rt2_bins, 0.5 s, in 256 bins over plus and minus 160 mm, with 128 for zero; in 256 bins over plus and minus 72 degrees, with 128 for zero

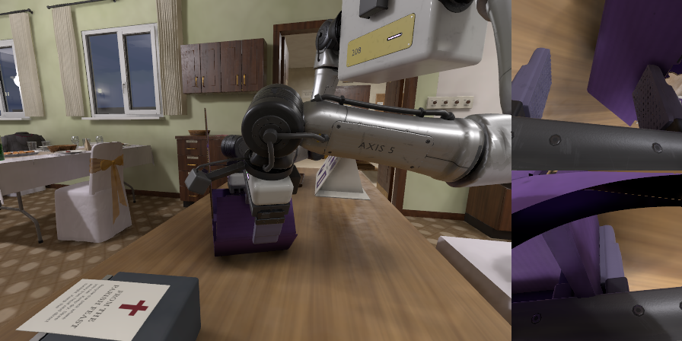R 422 -148 26, 1 0 -100, -17 -99 0, 9. L 472 166 114, -7 -45 -89, -15 -88 46, 76. Base. Camera 614 524 262, -34 -92 -18, -94 35 0

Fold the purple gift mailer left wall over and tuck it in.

0 128 128 128 128 128 128 234 117 67 117 124 129 128 52 128 128 128
